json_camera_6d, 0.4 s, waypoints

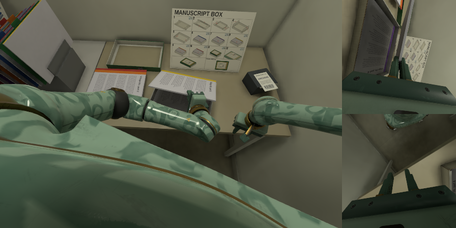R 304 83 641, 1 45 89, -90 -38 21, 32. L 79 -85 623, -14 -62 77, 11 -78 -61, 6. Base. Camera 1477, 0 -45 -89
{"right": {"position": [0.304, 0.083, 0.641], "rotation": [-0.436, 0.804, -0.405, -0.900, -0.384, 0.206], "gripper": 0.032}, "left": {"position": [0.079, -0.085, 0.623], "rotation": [-0.984, 0.005, -0.178, 0.107, -0.784, -0.612], "gripper": 0.006}, "base": [0.000, 0.000, 0.000]}

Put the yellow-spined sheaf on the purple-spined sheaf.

{"right": {"position": [0.304, 0.084, 0.641], "rotation": [-0.436, 0.804, -0.405, -0.900, -0.384, 0.206], "gripper": 0.032}, "left": {"position": [0.081, -0.073, 0.671], "rotation": [-0.984, 0.001, -0.176, 0.112, -0.768, -0.631], "gripper": 0.000}, "base": [0.000, 0.000, 0.000]}
